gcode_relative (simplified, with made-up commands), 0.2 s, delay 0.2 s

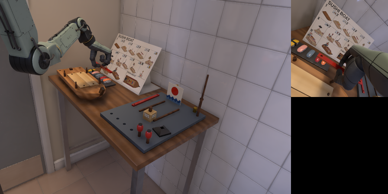R 438 428 977, 4 -1 -100, 96 26 4, 3, tips 22 40 128, 24 69 130, 8 54 75, -13 52 67. Base. Camera 230 -644 1372, 38 80 -46, 92 -37 10

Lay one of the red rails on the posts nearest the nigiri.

G91 G1 X-12.3 Y20.3 Z-20.5 A0.0 B-0.4 C-0.8 S0.0
